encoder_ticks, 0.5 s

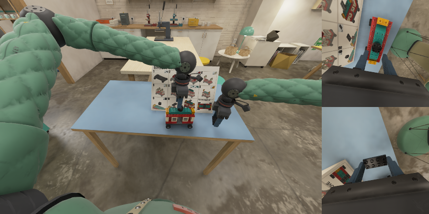R joints 106 62 -113 134 -92 78 -8, 558 -258 76, 1 0 -100, -98 19 -1, 63. L joints 110 26 -104 122 102 -77 8, 576 -42 166, 0 1 -100, -99 -11 0, 40. Torso joints 556. Base. Head 6 43. Camera 144 4 540, 72 8 -69, 11 -99 0
3254,2750,762,3570,1005,2940,1957,63,3296,2347,865,3432,3210,1173,2142,40,556,0,0,2048,2118,2538

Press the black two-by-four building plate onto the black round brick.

3317,2714,810,3563,1108,2983,1925,52,3314,2498,844,3498,3203,1149,2059,40,557,0,0,2048,2118,2538
